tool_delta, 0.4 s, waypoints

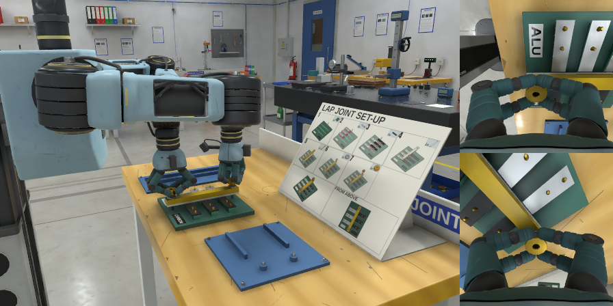R -1 373 956, 0 100 0, 22 0 97, 1, tips 19 -9 108, 19 8 107, -19 8 108, -19 -9 108. L -163 372 887, 0 100 0, 92 0 39, 0, tips 19 6 108, 19 -7 108, -19 -12 108, -19 13 108. Base. Camera 425, -1 28 96, 100 2 0

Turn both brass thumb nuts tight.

R500500500500500622499t500503498i500496497m500495497r500504496 L500500500500500618500t500496497i500506496m500506496r500496497 B500500500
